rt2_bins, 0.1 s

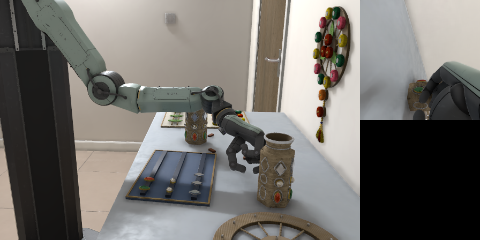R 665 396 42, 51 -50 -70, 80 58 16, 6, tips 22 38 129, 24 75 131, 8 52 89, -14 48 79. Camera 1261 -188 431, -82 50 -29, 52 85 1

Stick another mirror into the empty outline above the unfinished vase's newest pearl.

0 123 123 129 140 133 120 242 128 128 128 128 128 128 128 128 128 128 128 128
